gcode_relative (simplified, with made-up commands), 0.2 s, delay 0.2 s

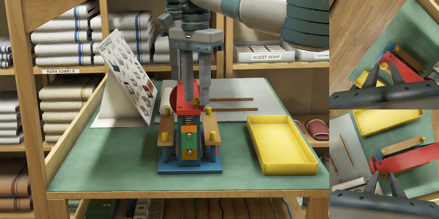R 736 -109 192, 0 0 -100, 39 92 0, 39. L 678 136 192, -1 -1 -100, 77 -63 0, 38. Base. Camera 639 1187 504, 11 -95 -31, -99 -10 -4

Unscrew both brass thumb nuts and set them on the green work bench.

T1 G91 G1 X-0.5 Y-0.2 Z-0.4 A0.0 B0.0 C-23.8 S38.7
T2 G91 G1 X0.4 Y-0.1 Z-0.2 A-0.1 B0.0 C-24.1 S37.9
